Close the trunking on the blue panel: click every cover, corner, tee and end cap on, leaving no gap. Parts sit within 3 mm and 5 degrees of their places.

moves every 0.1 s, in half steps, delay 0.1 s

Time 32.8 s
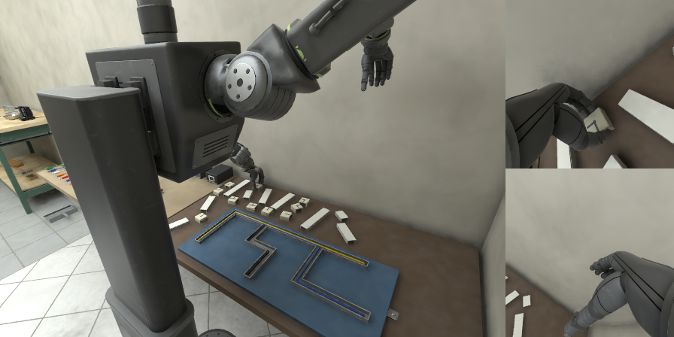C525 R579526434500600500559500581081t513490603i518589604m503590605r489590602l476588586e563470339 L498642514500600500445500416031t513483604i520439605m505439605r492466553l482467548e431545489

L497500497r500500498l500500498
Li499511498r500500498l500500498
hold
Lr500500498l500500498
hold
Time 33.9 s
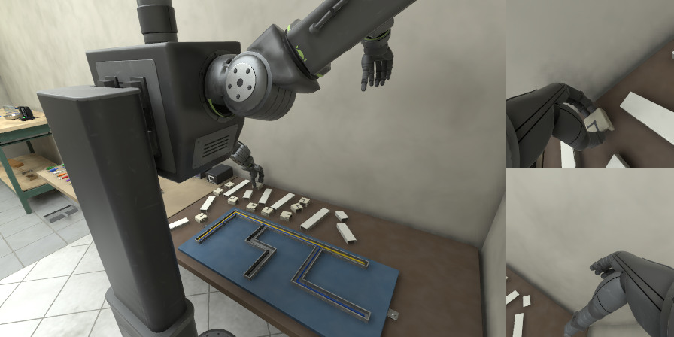C525 R579526434500600500559500581081t513490603i518589604m503590605r489590602l476588586e563470339 L498638514500600500445500416031t513483604i520440605m506440605r492466548l482465544e430543490

L496454474486536512500
L496462457479552519500e499446517
L496470442476564527500e508456512
L497480429474570530500e513472505
L497484423478574532500e517488501
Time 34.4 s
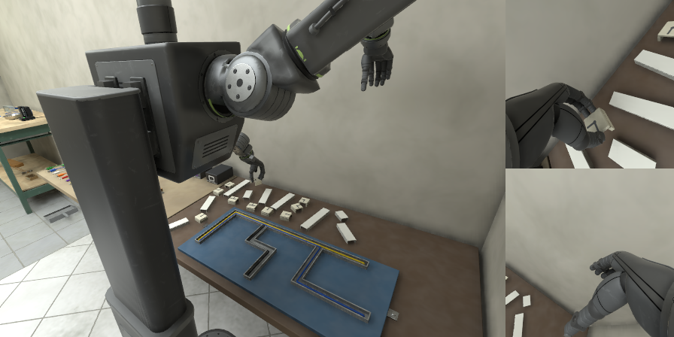C525 R579526434500600500559500581081t513490603i518589604m503590605r489590602l476588586e563470339 L497631506487599491424484438031t513483604i520440605m506440605r492465547l481464543e428534493

L498490417483574530500e523496497
L497492414488576528500e528496494
L494494411493576521500e535492495
L493496413496578516500e530492495
L491496412498578510500e526494496
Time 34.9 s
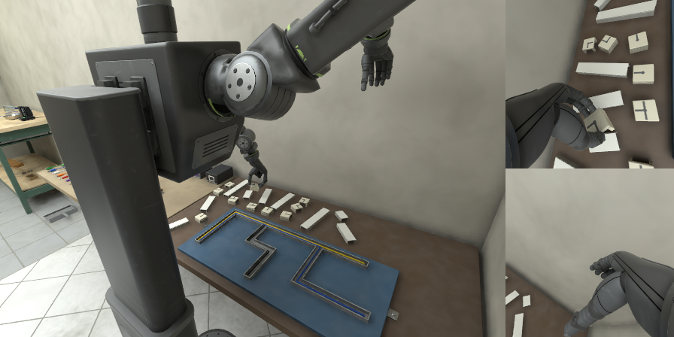C525 R579526434500600500559500581081t513490603i518589604m503590605r489590602l476588586e563470339 L496629489463593496408463488031t513483604i520440605m506440605r492465547l481464543e433532493

L489498413498578504500e515504495
L487500412499576497500e500516496
L486502414497576492500
L485502416493576486500
L484502418490576483500t503478493r499499500
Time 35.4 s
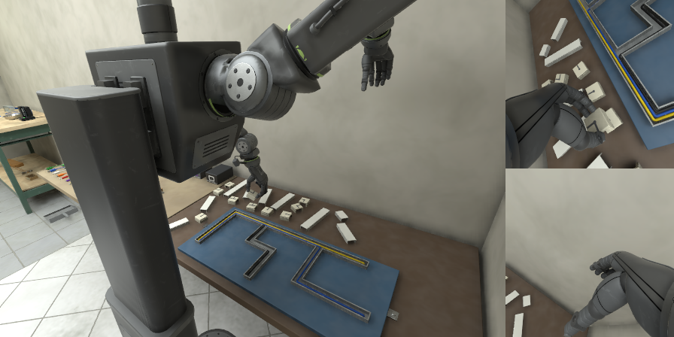C525 R579526433500600500559500581081t513490603i518589604m503590605r489590602l476588586e563470339 L494629471466593517416462540031t513483604i520440605m506440605r492465547l481464543e435533492

L484502418488576482500
L484502418487576479500
L486502420485576479500
L486504420482576480500
L486504420481576483500e515522489
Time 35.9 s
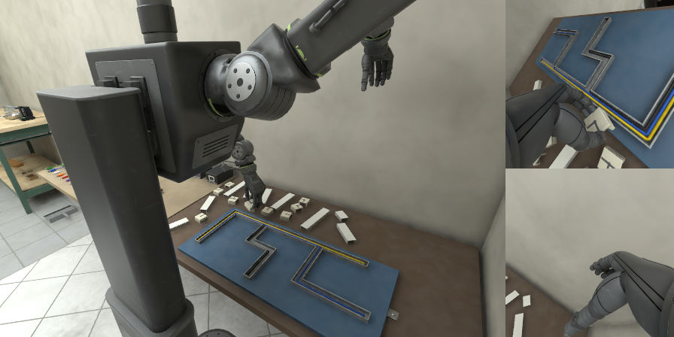C525 R579526434500600500559500581081t513490603i518589604m503590605r489590602l476588586e563470339 L493630454491597520447478582030t514483604i520439605m506440605r491464547l481464543e435535492

L486504418482578486500
L487504417485580489500t501478494
L487504417487582490500
L488504415490582492500
L488502415494582493500e561524467
